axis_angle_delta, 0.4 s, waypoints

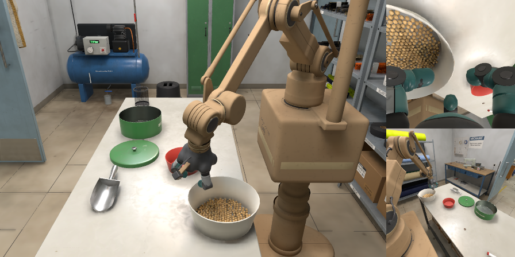R 473 447 134, 6 -25 -97, 46 -85 25, 49, tips 0 -35 110, 30 17 110, -30 17 110. Camera 474 1197 663, 1 -89 -45, -100 -1 0

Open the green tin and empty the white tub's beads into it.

position: -10.0 13.3 -0.4; rotation: -0.23 -0.29 -0.93 16.9; gripper: 5.0; thumb: 0.0 0.0 0.0; index: 0.0 0.0 0.0; middle: 0.0 0.0 0.0
